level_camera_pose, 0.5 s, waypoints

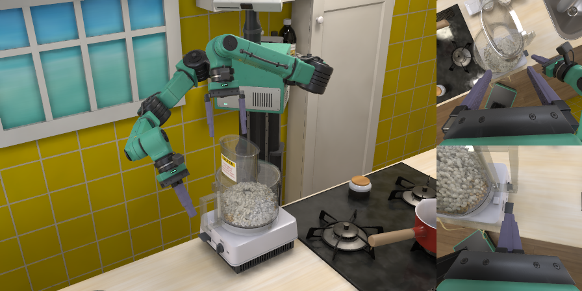R -100 766 1100, 43 81 -39, -81 15 -57, 0. L 9 557 1187, 7 91 -42, -98 -1 -19, 80. Camera 897, -1 45 89, 100 3 0
R475692525543581461419515443000 L502639547507591458402499481080

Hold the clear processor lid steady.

R476692525542582461419515443000 L502639547509591459402500479080
